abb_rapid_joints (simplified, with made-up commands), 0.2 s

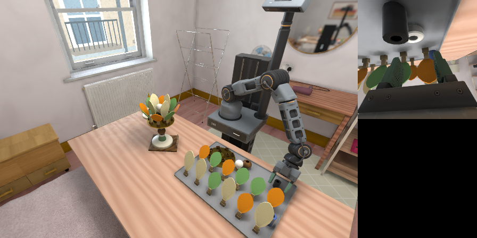R joints -67 50 94 -65 43 -55, 386 439 872, 63 -6 -77, 9 100 0, 60. Torso joints 533. Base. Camera 1068 467 1573, -61 -58 -54, -69 73 -1
MoveAbsJ [-67.0,50.0,94.2,-65.0,42.8,-55.3], v10, fine, tool0;
g_MoveTo 59.6;
Set_torso [533.3];
Set_base [0.0,0.0,0.0];

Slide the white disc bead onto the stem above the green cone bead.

MoveAbsJ [-67.0,53.2,93.1,-66.9,42.0,-52.6], v150, fine, tool0;
Set_base [-0.2,0.0,0.0];
